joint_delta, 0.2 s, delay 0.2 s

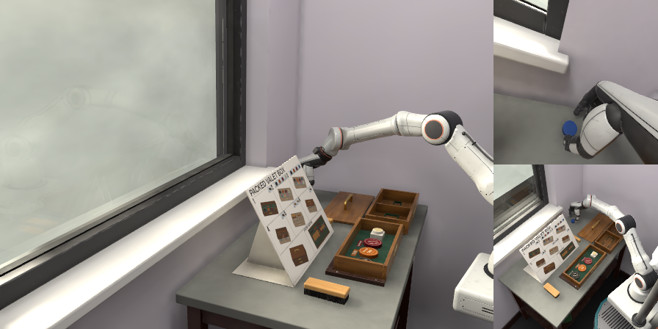R joints 12 45 65 13 40 -26, 869 -79 44, 4 22 -98, 99 -12 1, 33, tips 21 29 176, 22 104 178, 9 62 105, -14 57 94, -31 55 84. Torso joints 367. Base. Camera -90 1534 703, 58 -77 -27, -80 -60 1

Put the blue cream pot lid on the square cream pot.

R500512516527468487500t500500500i500500500m500500500r500500500l501500500
